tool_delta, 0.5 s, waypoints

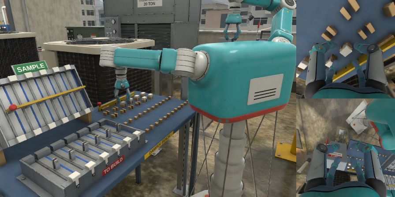R 467 92 1248, -1 100 0, -90 0 -43, 40, tips 0 -27 123, 26 0 123, 0 26 123, -26 0 123. L -159 440 1212, 0 100 1, -56 1 -83, 57, tips 0 35 123, 35 0 123, 0 -35 123, -35 0 123. Base. Camera 488, 0 34 94, 100 1 0

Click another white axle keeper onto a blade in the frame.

R501500501500501500501t500500500i500500500m500500500r500500500 L501502512500500501457t500478500i477500500m500523500r522500500 B499500500
